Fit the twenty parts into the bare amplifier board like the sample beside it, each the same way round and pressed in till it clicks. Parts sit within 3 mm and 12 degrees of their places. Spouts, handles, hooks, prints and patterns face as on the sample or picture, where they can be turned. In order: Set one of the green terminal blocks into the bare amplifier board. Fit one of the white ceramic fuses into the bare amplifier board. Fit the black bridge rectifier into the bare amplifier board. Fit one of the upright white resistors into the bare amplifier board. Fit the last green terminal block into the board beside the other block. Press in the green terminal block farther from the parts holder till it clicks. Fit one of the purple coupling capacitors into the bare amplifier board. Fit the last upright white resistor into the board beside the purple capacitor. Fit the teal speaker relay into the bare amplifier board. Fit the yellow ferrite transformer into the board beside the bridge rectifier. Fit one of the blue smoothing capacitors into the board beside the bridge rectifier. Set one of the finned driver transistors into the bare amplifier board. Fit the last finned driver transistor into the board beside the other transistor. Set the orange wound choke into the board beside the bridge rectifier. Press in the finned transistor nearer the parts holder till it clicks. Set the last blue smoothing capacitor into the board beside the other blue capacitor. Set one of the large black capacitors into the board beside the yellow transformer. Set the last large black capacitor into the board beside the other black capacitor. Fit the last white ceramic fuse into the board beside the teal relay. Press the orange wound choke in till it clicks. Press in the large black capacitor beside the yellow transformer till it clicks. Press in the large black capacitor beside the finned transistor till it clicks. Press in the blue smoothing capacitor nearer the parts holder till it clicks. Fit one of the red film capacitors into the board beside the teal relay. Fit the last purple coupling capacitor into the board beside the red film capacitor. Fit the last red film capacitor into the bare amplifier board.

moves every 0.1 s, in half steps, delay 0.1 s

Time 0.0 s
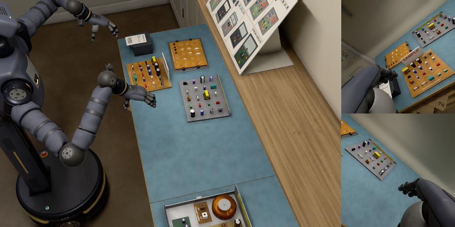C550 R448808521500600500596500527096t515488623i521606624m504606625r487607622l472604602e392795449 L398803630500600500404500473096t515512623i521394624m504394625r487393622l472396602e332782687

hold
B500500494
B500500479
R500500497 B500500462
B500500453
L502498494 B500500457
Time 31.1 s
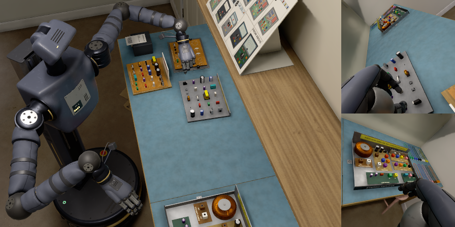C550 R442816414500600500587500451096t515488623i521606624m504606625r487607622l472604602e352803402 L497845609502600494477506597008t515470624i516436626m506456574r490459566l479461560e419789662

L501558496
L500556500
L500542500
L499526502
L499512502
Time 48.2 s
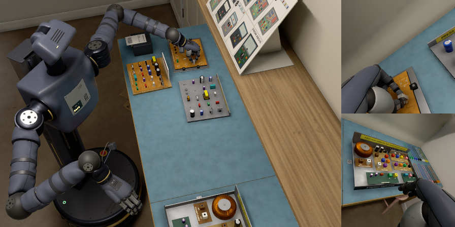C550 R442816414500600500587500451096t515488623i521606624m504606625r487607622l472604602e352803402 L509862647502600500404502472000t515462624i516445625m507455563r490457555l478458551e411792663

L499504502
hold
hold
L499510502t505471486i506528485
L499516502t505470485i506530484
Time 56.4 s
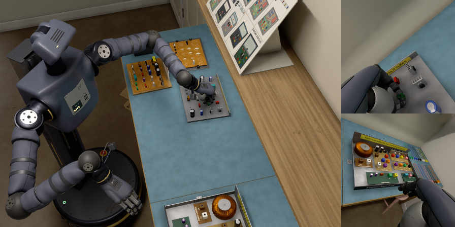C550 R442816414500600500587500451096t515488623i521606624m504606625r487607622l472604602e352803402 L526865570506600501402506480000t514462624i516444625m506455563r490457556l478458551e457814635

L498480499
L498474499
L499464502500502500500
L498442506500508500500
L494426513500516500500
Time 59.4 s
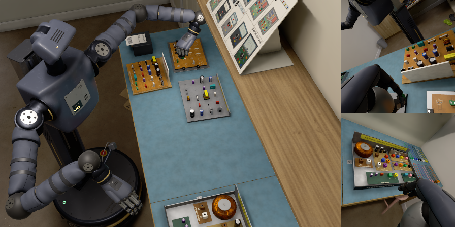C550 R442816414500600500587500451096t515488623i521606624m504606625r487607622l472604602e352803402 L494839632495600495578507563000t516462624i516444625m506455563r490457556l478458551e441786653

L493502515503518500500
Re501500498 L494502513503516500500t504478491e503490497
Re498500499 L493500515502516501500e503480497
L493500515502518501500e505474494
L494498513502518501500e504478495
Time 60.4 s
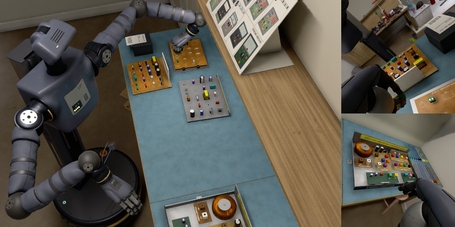C550 R442816414500600500587500451096t515488623i521606624m504606625r487607622l472604602e352803402 L489842642494600498597507524000t516462624i516444625m506455563r490457556l478458551e442778651

L495558506
L499562502
L500560500
L500552500
L500536500
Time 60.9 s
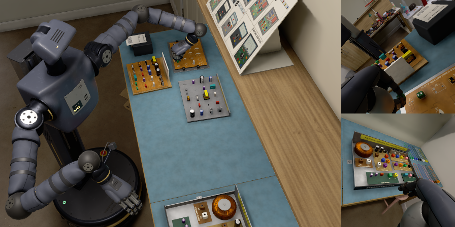C550 R442816414500600500587500451096t515488623i521606624m504606625r487607622l472604602e352803402 L488858643493600498598507519000t516462624i516444625m506455563r490457556l478458551e443787651

L500522500
hold
hold
hold
hold
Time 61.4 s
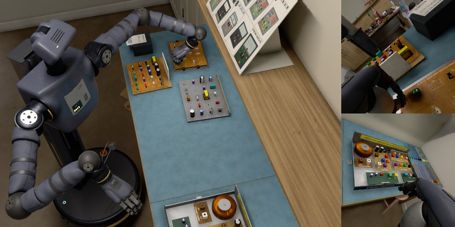C550 R442816414500600500587500451096t515488623i521606624m504606625r487607622l472604602e352803402 L488862643493600499598507519000t516462624i516444625m506455563r490457556l478458551e444791651

L502502501500502500500
L503506503
L502508501500502500500
L500506500
L500506500
L500508500
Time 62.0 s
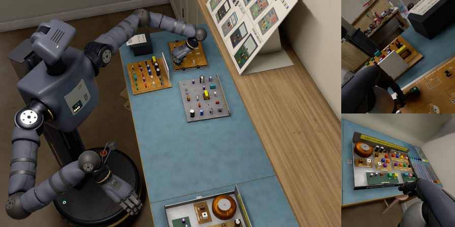C550 R442816414500600500587500451096t515488623i521606624m504606625r487607622l472604602e352803402 L488863643493600499598507518000t516462624i516444625m506455563r490457556l478458551e444793651

hold
hold
hold
L500506500t503473488i505527486
L500512500t503472487i506529485
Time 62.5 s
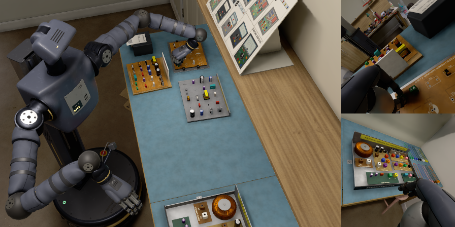C550 R442816414500600500587500451096t515488623i521606624m504606625r487607622l472604602e352803402 L488864643493600499598507518000t516462624i516444625m506455563r490457556l478458551e444794651

L500518500
L500524500
L500528500
L500530500
L500532500
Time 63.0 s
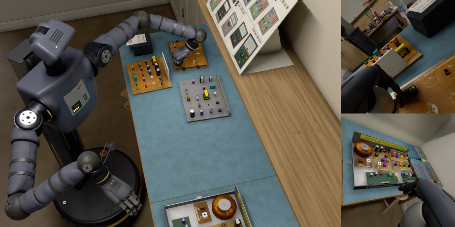C550 R441816414500600500587500451096t515488623i521606624m504606625r487607622l472604602e352803402 L488865643494600499598506518000t515461624i516444625m506455563r490457556l478458551e444795651

hold
hold
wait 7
L500534500
L500538500
hold
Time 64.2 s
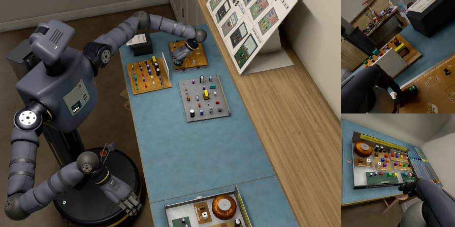C550 R441816414500600500587500451096t515488623i521606624m504606625r487607622l472604602e352803402 L489865643494600500598506518000t515461624i516444625m506455563r490457556l478458551e444796651

hold
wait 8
L498540499
L498544499
hold
hold
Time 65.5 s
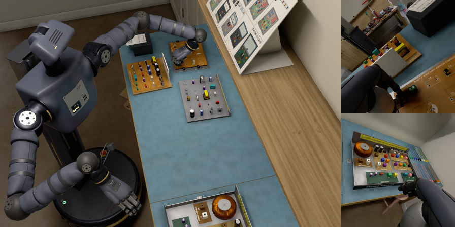C550 R441816413500600501587500451096t515488623i521606624m504606625r487607622l472604602e352803402 L489865643495600500598505518000t515461624i516443625m506455563r490457556l478458551e445796650

hold
L497548500
L497550500
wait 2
L500536500
L500520500
L500510500
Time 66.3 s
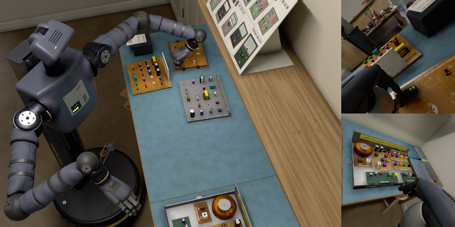C550 R441816413500600501587500451096t515488623i521606624m504606625r487607622l472604602e352803402 L489865643495600500598505518000t515461623i516443625m506455563r490457556l478458551e444796650

L500504500t502479491i504522490
L498502499t501493498i501508498
Lt500501500i499499500
Lt500502500i499498500
Lt500503499i499497499
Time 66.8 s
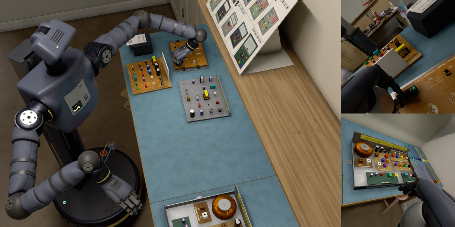C550 R442816414500600500587500451096t515488623i521606624m504606625r487607622l472604602e352803402 L489865643494600499598507518000t515462624i516442626m506455563r490457556l478458551e444794651

Lt501503500i500496500
hold
Lt501503500i500498500
hold
Lt500502500
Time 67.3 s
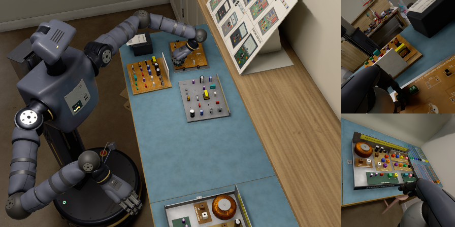C550 R442816414500600500587500451096t515488623i521606624m504606625r487607622l472604602e352803402 L488865643493600499598507518004t515466624i516438626m506455563r490457556l478458551e444794651

L500498500501500498500
L500488500501500493500
L498478499502500489500m500500502r500501502l500501501
L498476496502500491500m500502506r500502506l501503503
L500482497t500501501m500501504r500501504l501502505
